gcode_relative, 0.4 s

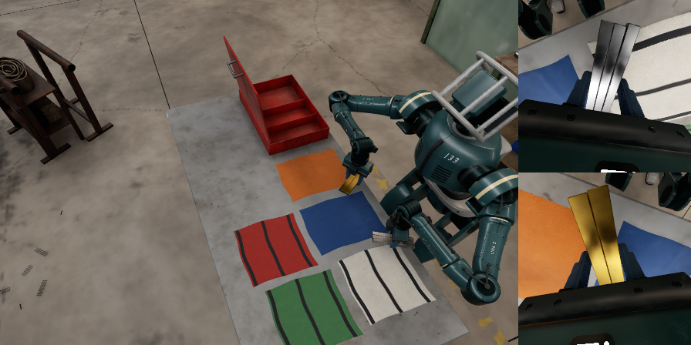R 319 -154 75, 0 0 -100, -51 86 0, 44. L 321 150 75, -1 0 -100, 53 85 -1, 41. Base. Camera 987 610 1319, -19 -59 -78, -94 34 -3

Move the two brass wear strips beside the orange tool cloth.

T1 G91 G1 X5.4 Y-12.0 Z-0.4 A0.0 B0.1 C3.5 S3.8
T2 G91 G1 X4.4 Y-15.0 Z-0.3 A0.0 B0.0 C-3.4 S1.6
